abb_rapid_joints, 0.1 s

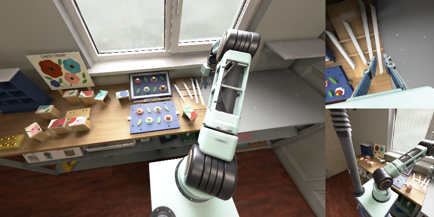R joints 27 57 3 66 -3 57 -25, 604 -268 113, 0 0 -100, 3 -100 0, 24. Torso joints 374. Base. Head -8 54. Camera -8 124 740, 58 -8 -81, -14 -99 0
MoveAbsJ [26.7,57.2,3.2,65.6,-3.2,57.3,-25.0], vmax, fine, tool0;
g_MoveTo 23.8;
Set_torso [373.6];
Set_base [0.0,0.0,0.0];
Set_head [-7.8,54.0];

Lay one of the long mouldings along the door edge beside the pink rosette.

MoveAbsJ [26.6,57.2,3.2,65.7,-3.2,57.2,-24.9], vmax, fine, tool0;
Set_base [0.0,-15.1,0.0];
